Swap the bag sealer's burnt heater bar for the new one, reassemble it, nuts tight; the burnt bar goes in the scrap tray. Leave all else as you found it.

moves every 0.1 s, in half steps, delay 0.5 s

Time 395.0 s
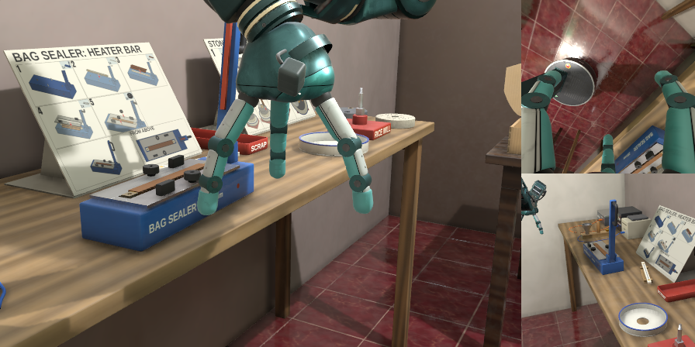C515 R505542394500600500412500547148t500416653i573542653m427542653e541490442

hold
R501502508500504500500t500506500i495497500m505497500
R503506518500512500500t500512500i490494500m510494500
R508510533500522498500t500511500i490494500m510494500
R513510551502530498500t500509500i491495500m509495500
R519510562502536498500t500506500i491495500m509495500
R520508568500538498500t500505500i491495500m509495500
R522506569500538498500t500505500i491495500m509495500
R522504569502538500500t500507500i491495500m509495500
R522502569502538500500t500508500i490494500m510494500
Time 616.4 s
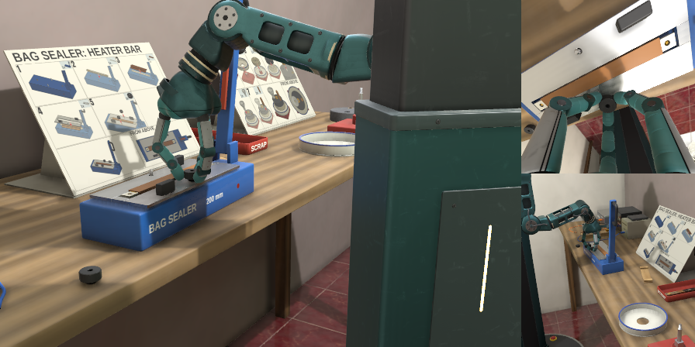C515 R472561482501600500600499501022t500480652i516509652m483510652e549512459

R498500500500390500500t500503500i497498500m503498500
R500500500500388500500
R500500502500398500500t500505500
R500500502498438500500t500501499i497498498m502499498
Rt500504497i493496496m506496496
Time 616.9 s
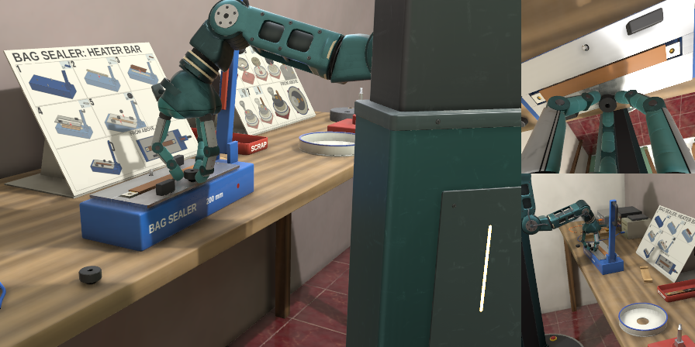C515 R472561482500600500595500531027t500477652i519511652m481511652e549512460

R500500500500496498500m507496496
Rt500503499i496498498m505497498
hold
R500498500500502500500
R500498500500504500500
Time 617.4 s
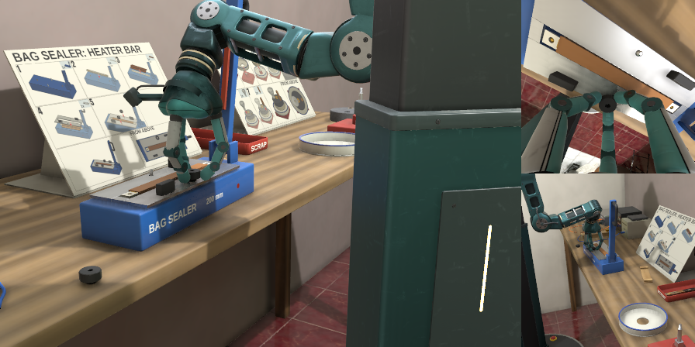C515 R471561482499600500546501589023t500479652i517510653m482510652e538511466

R500498500500516500500
R500500500500554500500
R500500500500590500500
R500498500500608500500
R500498500502610502500i495497498m506496498
R500500500502610502500t500504498i494497497m507496497
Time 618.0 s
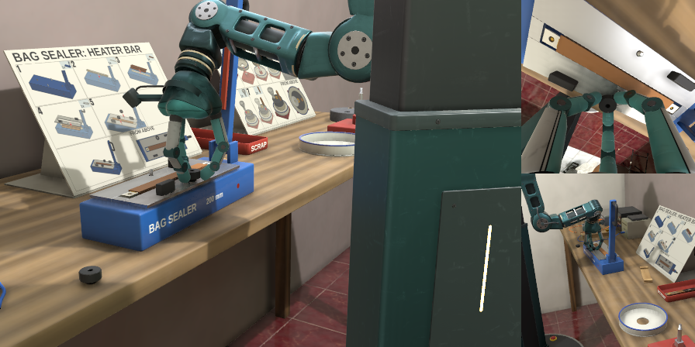C515 R471561482500600500546500589023t500480652i516510652m483510652e537511466

R500498498500600502500t500503499i495497498m505496498
R498498498500560502500t500501499i499499499m502499499
R498498500500512502500t500499500i501500500m499500500
R500500500500456500500t500498500i501501500m498501500
R500500500500416498500t500497501i501501500m498501500
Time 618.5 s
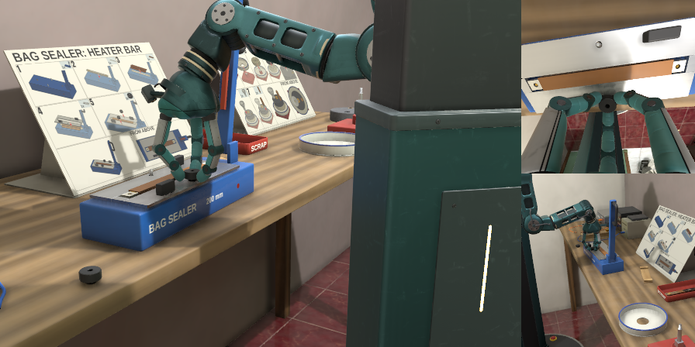C515 R472561482501600500595499533023t500480652i516509652m483510652e547512460

R500500500500396500500t500497500i502501500m498501500
R500500500500390500500t500501501i498499500m502499500
R498500500500388500500t500504500i497498500m504498500
R498500500498394500500
R500500500498432498500t500501499i498499499m502499499
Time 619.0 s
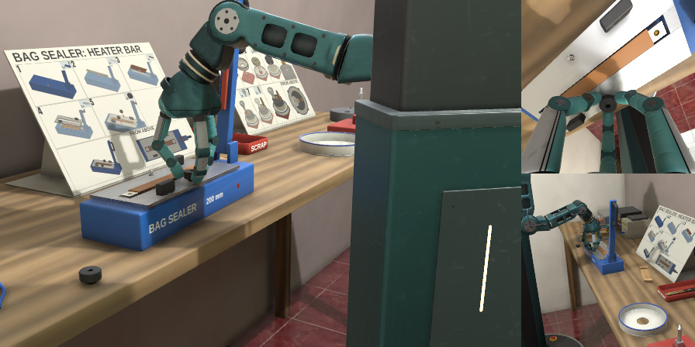C515 R472561482500600500600500500025t500479652i518510652m481511652e551512459

R500500500500480498500t500503498i494497497m506497497
R500500500500538498500t500505497i492495495m509495495
R500500500500584500500t500505498i493496496m508495496
R502500500500608500500
R502498500500612500500
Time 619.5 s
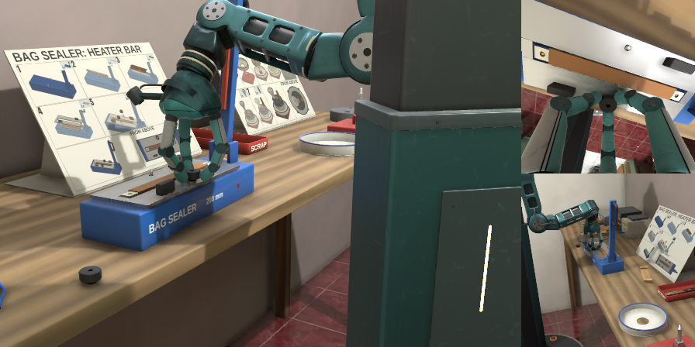C515 R471561482499600501557500582024t500480652i517510653m482510653e539512465

R500498500500610502500
R500498500502604502500t500504499i494497498m506496497
R500498500502570502500t500501500i498499499m503498499
R500498500500524502500t500499500i501500500m499500500
R500498500500468500500
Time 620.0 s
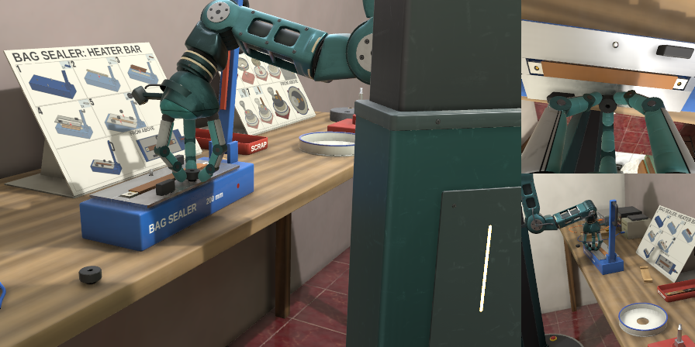C515 R472561482500600500584499555022t500480651i516509652m483510652e544512462

R500500500500422500500t500498500i501501500m499501500
R500500500500396500500t500498500i502501500m498501500
R500500500500390500500i501500500m501500500
R498500500500388500500t500503499i496497498m505497498
R498500500500390500500t500499500i500500501m501500500
